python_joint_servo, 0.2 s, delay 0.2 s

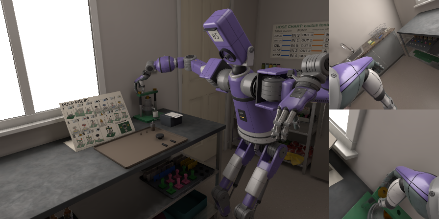R joints 63 106 -50 68 86 -53 35, 322 -767 222, -1 0 -100, 48 -88 -1, 28, tips 13 25 124, 24 69 125, 6 68 124, -10 41 63. L joints 114 113 -60 122 96 -78 16, 329 453 321, 0 0 -100, -100 -9 0, 96, tips 15 12 123, 21 -106 124, 4 -106 125, -13 -107 122. Torso joints 432. Base. Camera 980 881 611, -45 -85 -29, -88 47 -3
right.servo_j([1.105, 1.853, -0.881, 1.189, 1.495, -0.921, 0.616])
right.gripper.move(0.028)
right.move_thumb(0.013, 0.025, 0.124)
right.move_index(0.024, 0.069, 0.125)
right.move_middle(0.006, 0.068, 0.124)
right.move_ring(-0.010, 0.041, 0.063)
left.servo_j([1.994, 1.981, -1.042, 2.137, 1.682, -1.365, 0.288])
left.gripper.move(0.096)
left.move_thumb(0.015, 0.012, 0.123)
left.move_index(0.021, -0.106, 0.124)
left.move_middle(0.004, -0.106, 0.125)
left.move_ring(-0.013, -0.107, 0.122)
torso.move(0.432)
base.move(0.000, 0.000, 0.000)

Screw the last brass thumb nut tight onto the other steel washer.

right.servo_j([1.256, 1.836, -0.990, 1.073, 1.811, -0.863, -0.003])
right.gripper.move(0.023)
right.move_thumb(0.016, 0.032, 0.122)
right.move_index(0.023, 0.065, 0.124)
right.move_middle(0.006, 0.065, 0.124)
right.move_ring(-0.010, 0.040, 0.065)
left.servo_j([1.994, 1.981, -1.043, 2.135, 1.682, -1.364, 0.286])
base.move(0.000, 0.000, -0.001)
